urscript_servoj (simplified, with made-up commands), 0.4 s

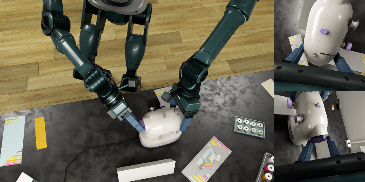R joints 64 -21 -56 42 -120 46 -87, 561 284 161, 28 75 -60, 61 34 71, 41. L joints -45 116 25 102 -87 46 -28, 492 410 147, 35 0 -94, -80 -52 -29, 80. Torso joints 306. Camera 836 327 897, -48 -10 -87, -26 96 4
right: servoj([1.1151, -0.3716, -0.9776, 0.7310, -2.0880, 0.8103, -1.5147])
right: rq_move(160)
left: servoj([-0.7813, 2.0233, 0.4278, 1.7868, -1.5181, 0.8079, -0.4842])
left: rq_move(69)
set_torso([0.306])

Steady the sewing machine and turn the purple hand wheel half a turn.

right: servoj([0.9878, -0.2764, -1.0366, 0.9218, -2.2097, 0.5706, -1.5387])
right: rq_move(182)
left: servoj([-0.7817, 2.0239, 0.4280, 1.7862, -1.5176, 0.8081, -0.4832])
left: rq_move(91)
